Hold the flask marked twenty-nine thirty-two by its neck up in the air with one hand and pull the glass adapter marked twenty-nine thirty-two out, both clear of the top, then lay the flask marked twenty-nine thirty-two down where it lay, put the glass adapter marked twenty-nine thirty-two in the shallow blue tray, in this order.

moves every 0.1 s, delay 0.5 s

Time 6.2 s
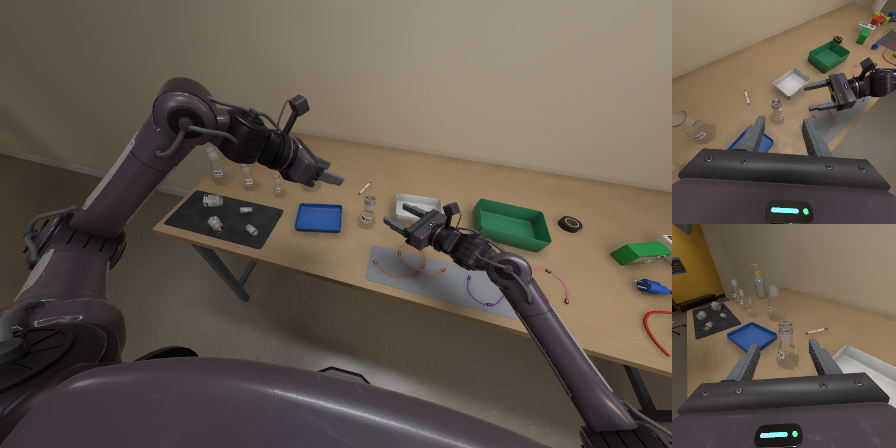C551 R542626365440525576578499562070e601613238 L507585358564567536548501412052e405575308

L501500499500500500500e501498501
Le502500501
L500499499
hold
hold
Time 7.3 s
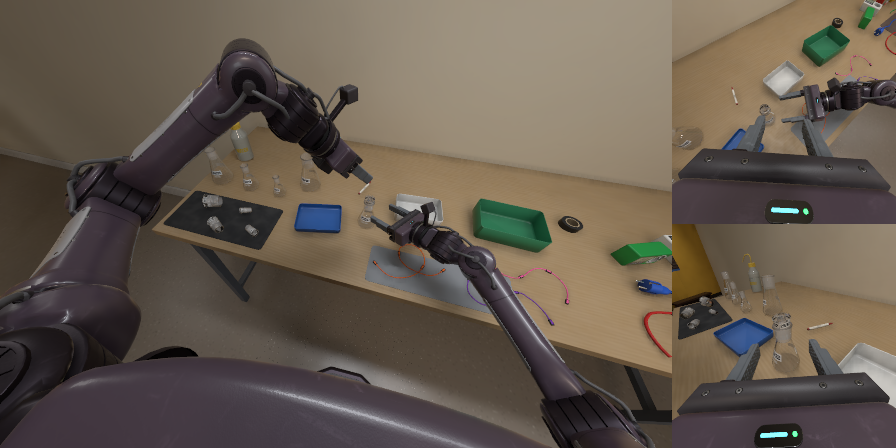C551 R537633371441526576579500561070e596615244 L517584359559575531546500411052e414565316

R486504515
R483506520
R482507521
R484506519 L500499499
R488504514
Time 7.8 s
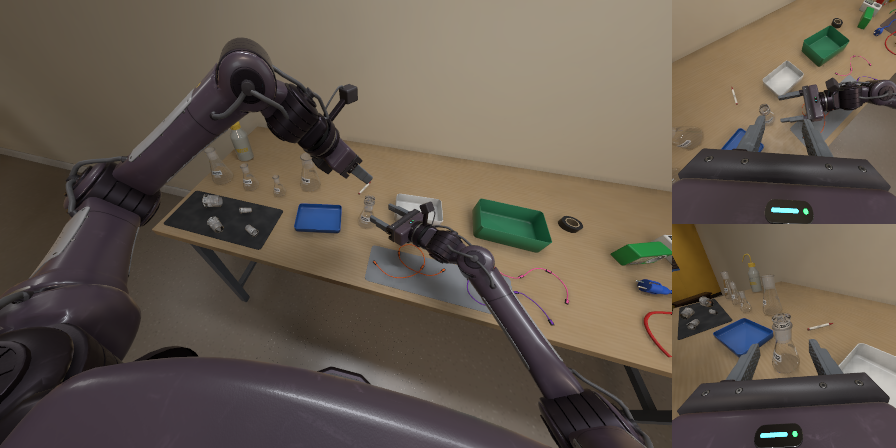C551 R535634373441526576579500561070e595615246 L517584359559575531546500411052e414565317

R492502509
R496501503
R499499500
hold
hold
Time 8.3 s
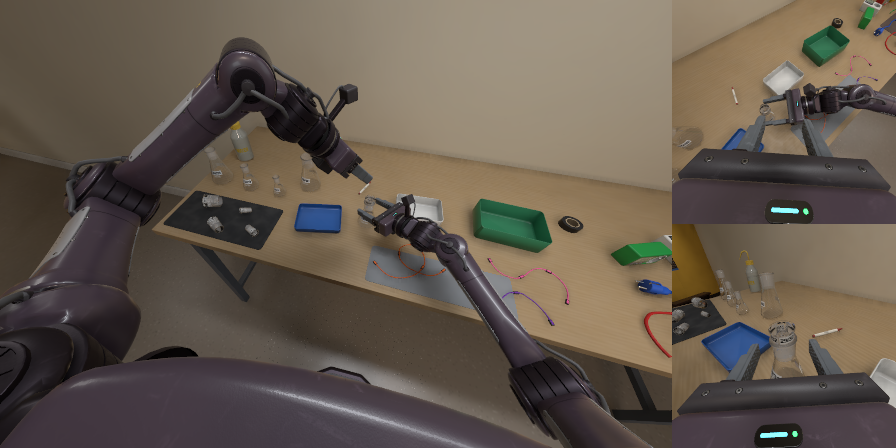C551 R527637383441526576579500561070e587615256 L517584358559575531546500411052e415565316

R500499499500500500460
R500499499500500500460
R500499499500500500460
hold
R501499499500500500460
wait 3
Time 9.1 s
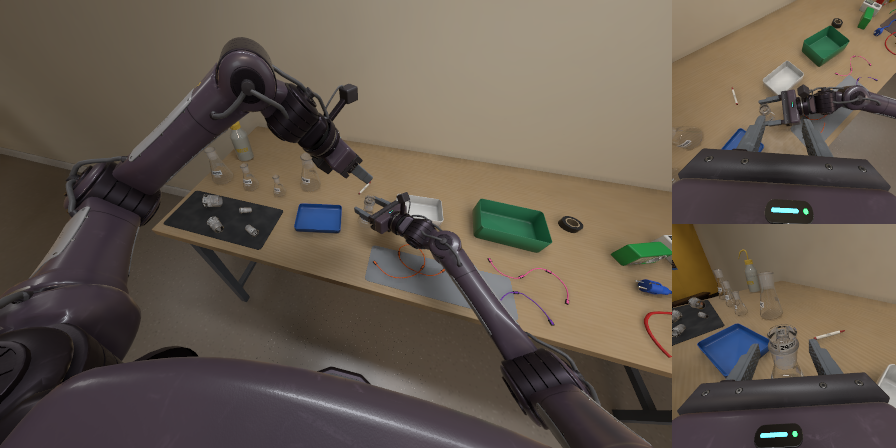C551 R526638385441526576579500561060e586615258 L517584359559575531546500411052e415565316

R500497498
R500493499
R500485499500500501490
R500476499e500498503
R500470496e502498501
R500467490e506498498
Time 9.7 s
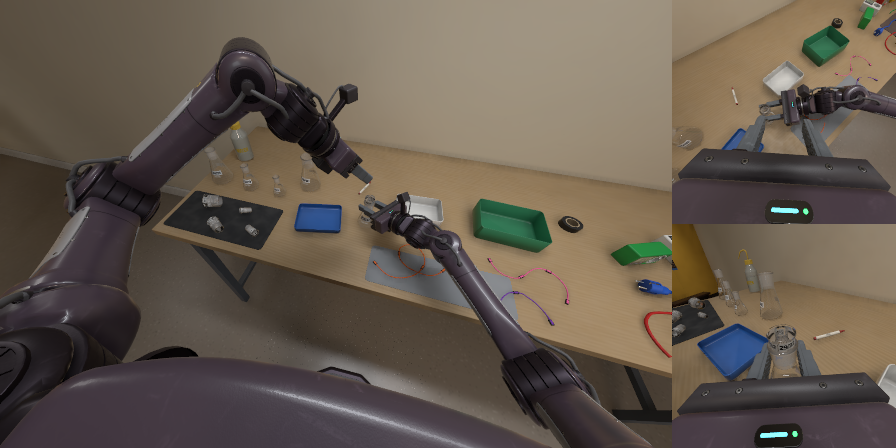C551 R526638385441526576579500561034e586615258 L517584359559575531546500411052e415565316

R501467483e509499493 L501501499
R500468476501500500500 L504504500
R500472473 L509510503e503496502
R500478474 L515517506e503491503
R500483480 L518521508e506495504
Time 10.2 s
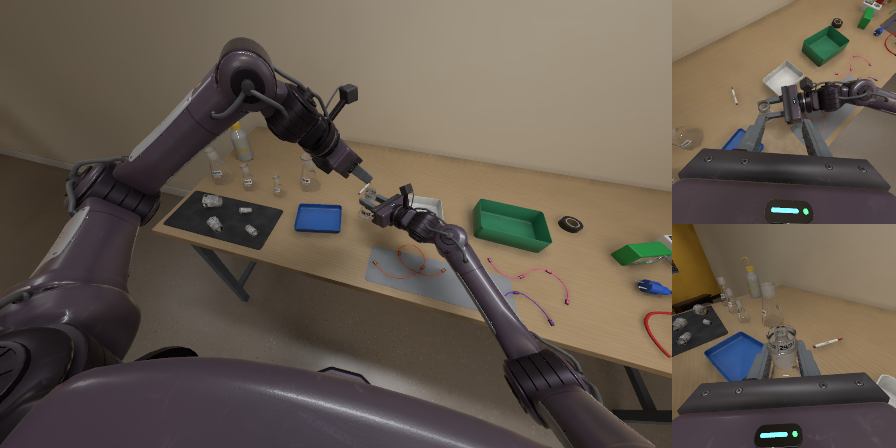C551 R526625383441526576579500561034e588614257 L517584358559575531546500411052e415565316

R500489487 L519523509
R500494493 L517521508
L513517506
L509512504
L506508502
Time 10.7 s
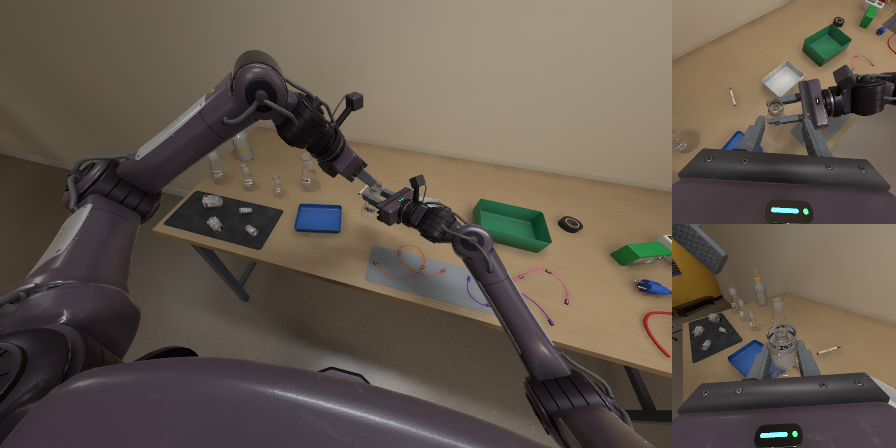C551 R526612371441526577579500561034e594615249 L523591362559575531546500411052e416563318

L504505501
hold
hold
hold
L500499499500500500472
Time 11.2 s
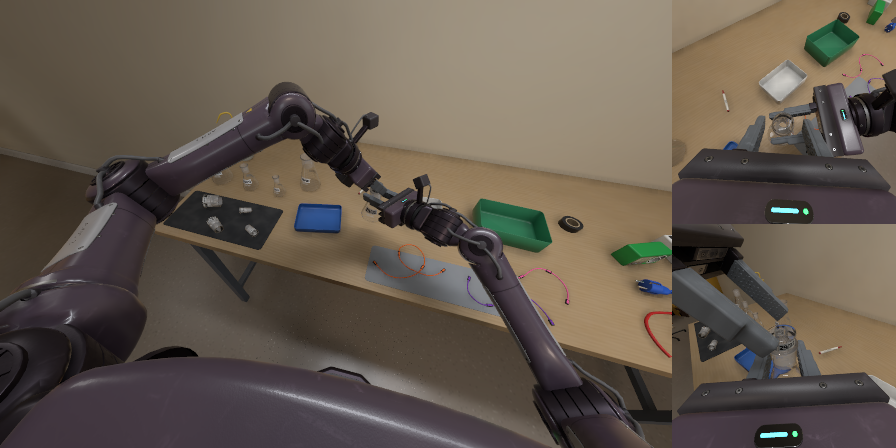C551 R526610369441526577579500561034e594615248 L529600365559575531546500411052e421566319

hold
hold
hold
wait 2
L500497498
L500495498
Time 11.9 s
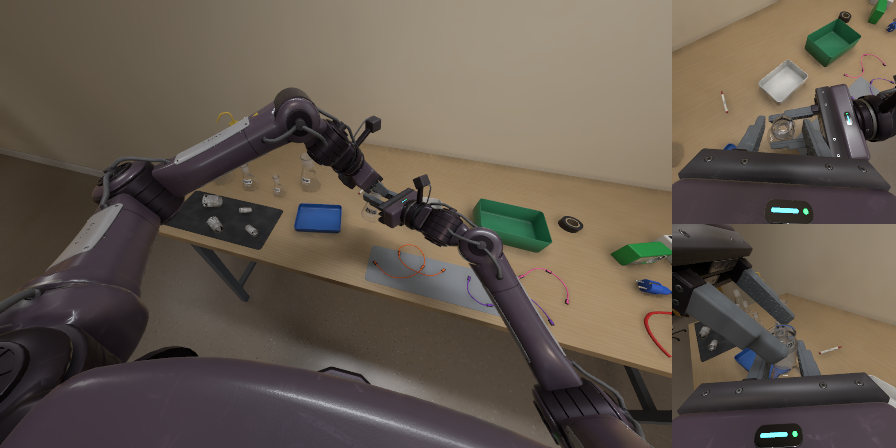C551 R526610369441526577579500561034e594615248 L530601366559575531546500411050e422566319

L500490498500500500490
L500485499
L500479499
L499476499
L499476499
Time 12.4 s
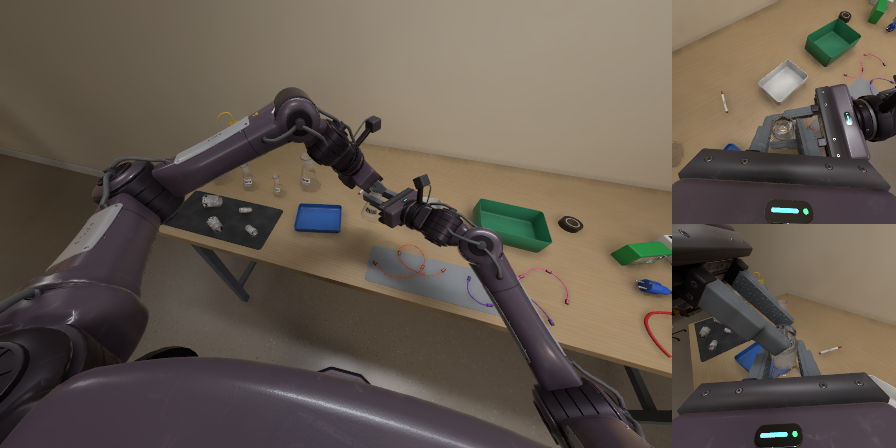C551 R526610369441526577579500561034e594614248 L530600365559575531546500411032e422566319

L500482499
L500490498
L500496498
L500498499
hold
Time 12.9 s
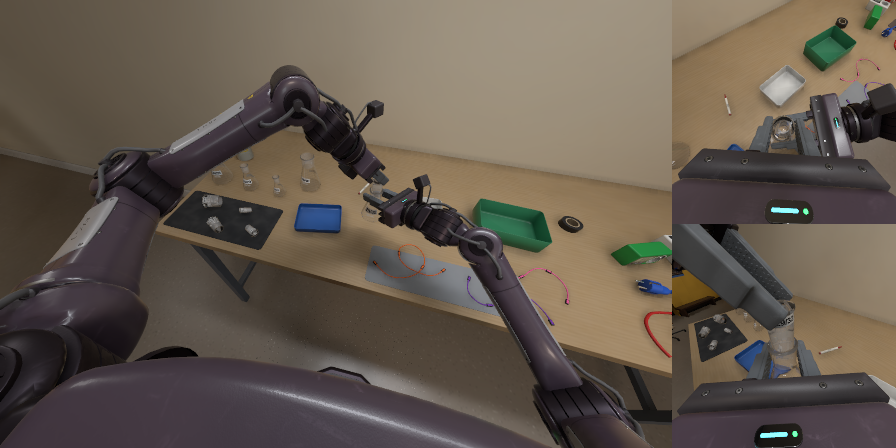C551 R526610369441526577579500561034e594615248 L530591365559575531546500411032e424561321

hold
R500502502 L495501500500498500500
R500506508 L489504502500497500500
R499513517 L480508506500495500500
R499520524 L472512511500492500500
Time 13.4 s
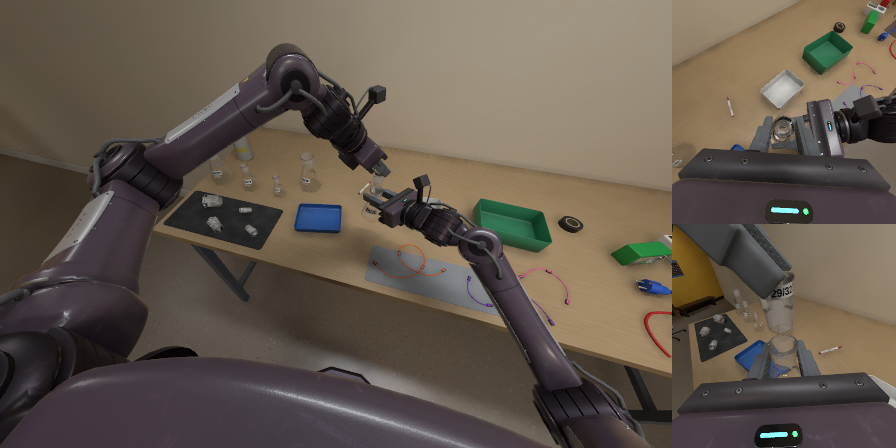C551 R526610369441526577579500561034e594615248 L530587365559575531546500411032e424559321

R499526527 L464516514500490500500
R500531526 L459519514500489500500
R500533517 L458523514501488500500
R501532507e488502506 L461526513501489500500
R501527500e491503502 L466530511500490500500
R501519498e494502501 L469533510500491500500
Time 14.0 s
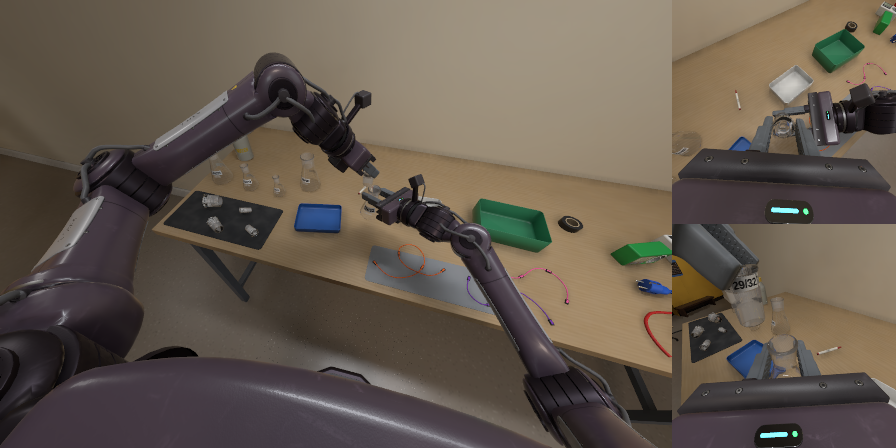C551 R526619379441525576579500561034e590614255 L518593370554575537557500418032e415562317

R501513498 L472535509500492500500
R501508499 L475536508500492500500
R500503499 L478533507501493500500
L481528506501495500500
L487519504500496500500
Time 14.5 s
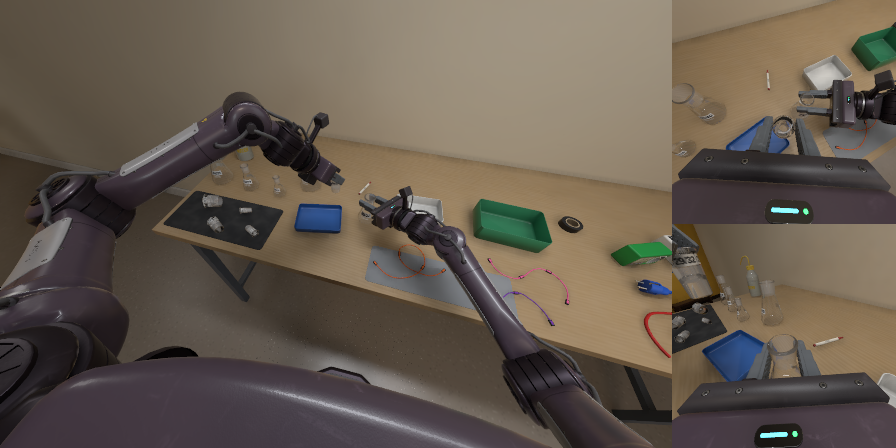C551 R526635385441526577579500561034e586615258 L500607377547575547571500430032e402568308

L493511501
L497505499
hold
hold
hold
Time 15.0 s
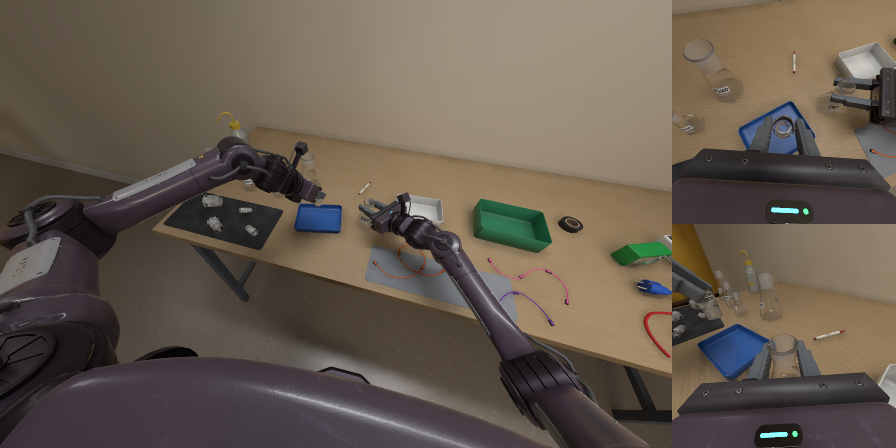C551 R526638385441526577579500561034e586615258 L487625382541575552579500439032e397572302

hold
hold
L502498499
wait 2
L501499499
hold
R501499499500500500536
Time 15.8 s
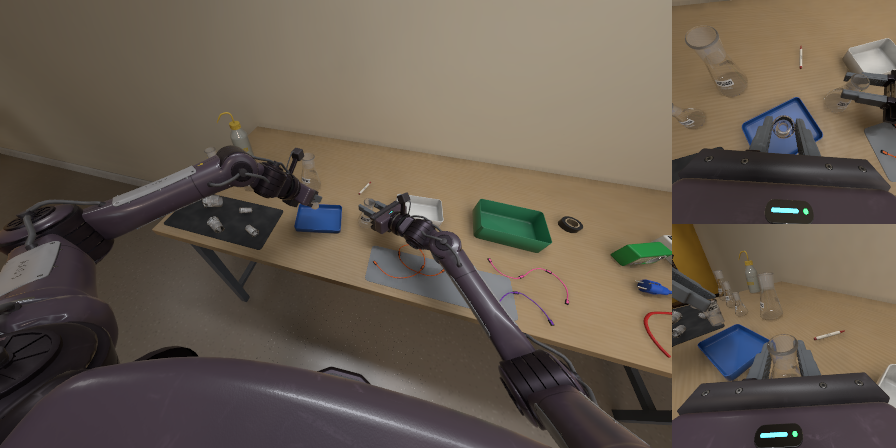C551 R526638385441526577579500561034e585615258 L486627383540575553580500440032e397573301

hold
hold
hold
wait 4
R501499498
R504498494 L501503500
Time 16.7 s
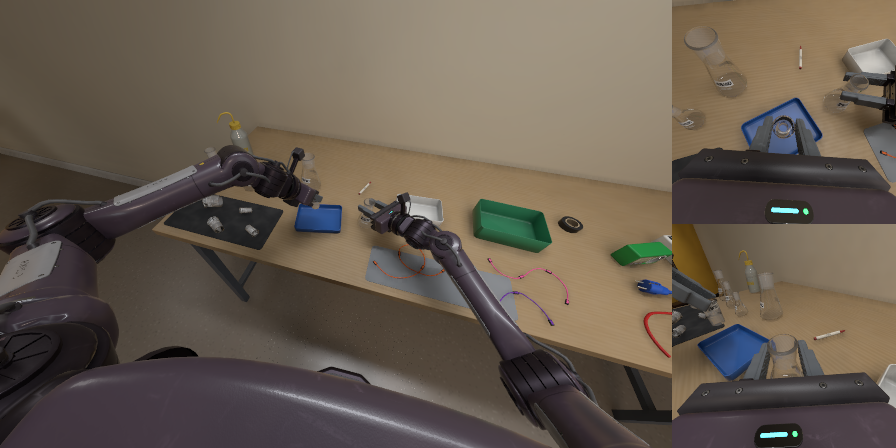C551 R526638385441526576579500561053e586615258 L486627383540575553580500440032e397573301

R508496489 L502508501
R514492481 L504515502
R520488473 L505521503
R523480469 L504523503
R523472470 L503521503
R520467474e519494480 L502520501
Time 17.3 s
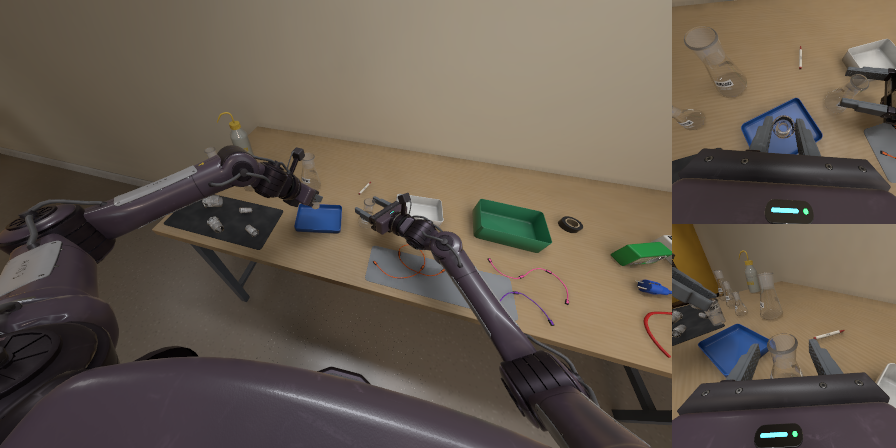C551 R528637383441526577579500561070e587615255 L486629383540575553580500440032e397573302

R516468479e515494486 L501517500
R510476485 L500512499
R506485491 L500508499
R503493496 L500505499
L500504499
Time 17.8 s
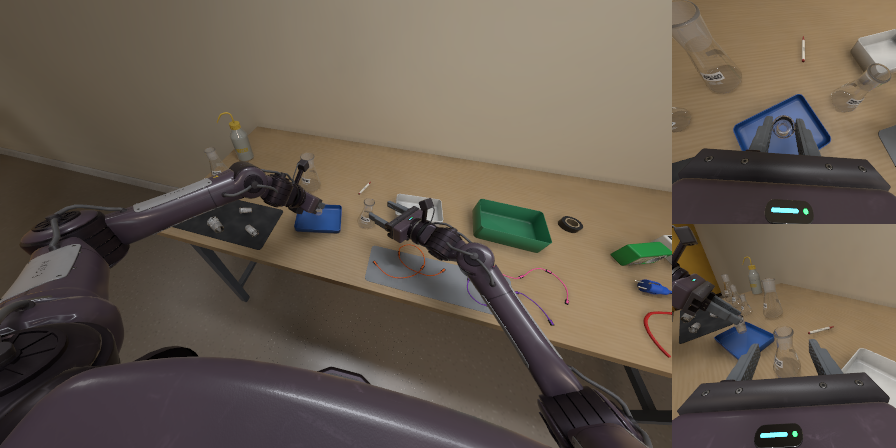C551 R539625368441526577579500561070e599614241 L488641385540575553580500440032e400578303

R500499499
hold
hold
hold
L500501498500500500521
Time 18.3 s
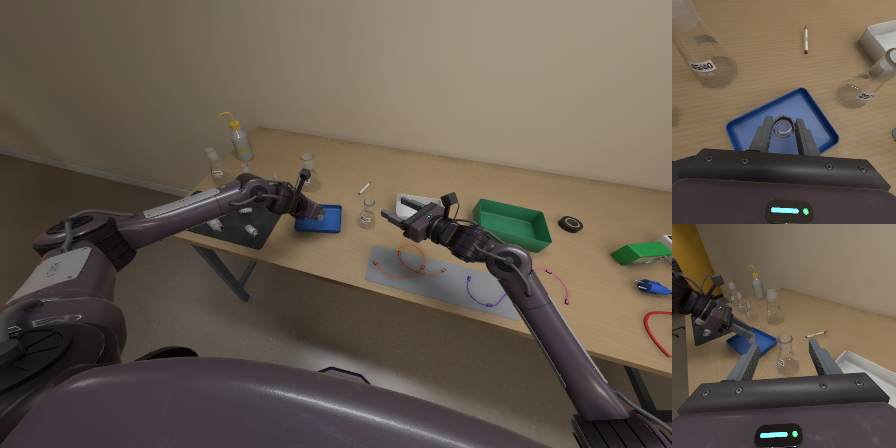C551 R542618364441526576579500561070e603612238 L488646386540575553580500440032e401580302

hold
hold
L500500499
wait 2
L499496498
L497492495
